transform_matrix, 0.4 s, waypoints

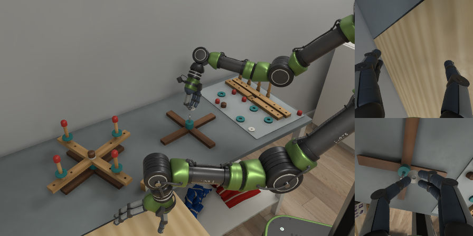R 689 -210 120, 0 -1 -100, -29 -96 1, 14, tips 0 -15 143, 12 17 146, -12 15 146. L 673 472 151, 49 20 -85, -78 -33 -53, 126, tips 0 75 145, 12 -74 147, -12 -74 147. Base. Camera 398 1017 1033, 22 -76 -62, -96 -29 1
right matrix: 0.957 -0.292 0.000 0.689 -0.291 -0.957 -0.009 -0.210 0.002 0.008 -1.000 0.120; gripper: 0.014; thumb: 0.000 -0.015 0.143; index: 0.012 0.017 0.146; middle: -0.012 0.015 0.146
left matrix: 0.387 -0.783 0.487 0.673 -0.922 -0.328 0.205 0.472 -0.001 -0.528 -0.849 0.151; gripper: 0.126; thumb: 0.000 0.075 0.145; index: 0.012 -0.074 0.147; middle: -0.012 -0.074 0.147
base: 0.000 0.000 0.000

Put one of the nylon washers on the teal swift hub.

right matrix: 0.992 -0.123 -0.002 0.688 -0.123 -0.992 0.000 -0.173 -0.002 0.000 -1.000 0.117; gripper: 0.000; thumb: 0.000 0.001 0.135; index: 0.012 0.003 0.140; middle: -0.012 0.001 0.140
left matrix: 0.386 -0.783 0.487 0.673 -0.922 -0.329 0.202 0.472 0.002 -0.527 -0.850 0.152
